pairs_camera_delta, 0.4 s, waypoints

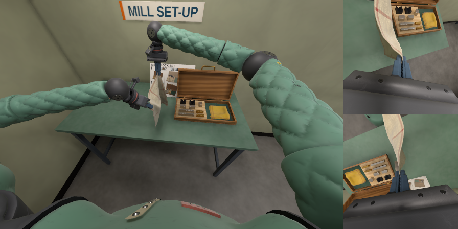R -84 -259 716, -2 75 66, -98 -13 12, 2. L -119 -45 630, 46 26 85, 81 27 -52, 2. Base. Head 3 47. Camera 1589, 0 -67 -74

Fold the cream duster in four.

R: position x=+8 y=+17 z=+17 rotation rx=-0.6 ry=-1.3 rz=-1.2 grip=-2 | L: position x=+11 y=+8 z=-17 rotation rx=-7.6 ry=-11.8 rz=-1.6 grip=-2 | base forward=+0 left=-1 turn_left=+0.0 | head pan=+0.2 tilt=-0.2
